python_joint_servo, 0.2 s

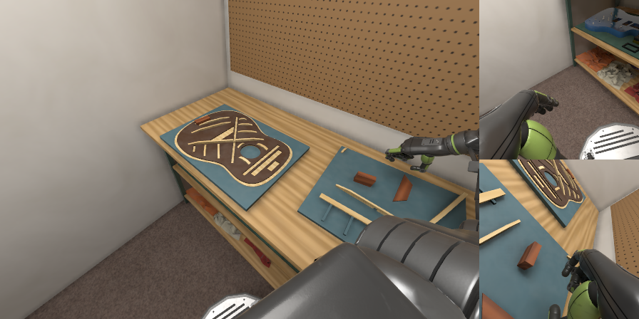R joints -33 59 75 63 84 -91 -81, 191 -736 969, 7 -17 -98, 92 39 0, 29, tips 16 16 107, 16 77 108, 6 44 74, -10 40 66, -22 39 59. L joints -60 8 14 135 38 -47 1, 145 220 773, -8 -38 -92, -98 -13 14, 96, tips 15 12 123, 21 -106 124, 4 -106 125, -13 -107 122, -28 -104 102. Torso joints 461. Base. Head -29 46. Camera 90 -40 1433, 61 -33 -72, -48 -88 0
right.servo_j([-0.581, 1.024, 1.309, 1.094, 1.465, -1.596, -1.421])
right.gripper.move(0.029)
right.move_thumb(0.016, 0.016, 0.107)
right.move_index(0.016, 0.077, 0.108)
right.move_middle(0.006, 0.044, 0.074)
right.move_ring(-0.010, 0.040, 0.066)
right.move_little(-0.022, 0.039, 0.059)
left.servo_j([-1.051, 0.134, 0.250, 2.363, 0.660, -0.823, 0.022])
left.gripper.move(0.096)
left.move_thumb(0.015, 0.012, 0.123)
left.move_index(0.021, -0.106, 0.124)
left.move_middle(0.004, -0.106, 0.125)
left.move_ring(-0.013, -0.107, 0.122)
left.move_little(-0.028, -0.104, 0.102)
torso.move(0.461)
base.move(0.000, 0.000, 0.000)
head.move(-0.500, 0.798)

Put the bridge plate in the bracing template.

right.servo_j([-0.589, 1.075, 1.343, 0.872, 1.436, -1.575, -1.550])
right.move_middle(0.006, 0.044, 0.075)
right.move_little(-0.021, 0.039, 0.059)
head.move(-0.498, 0.797)
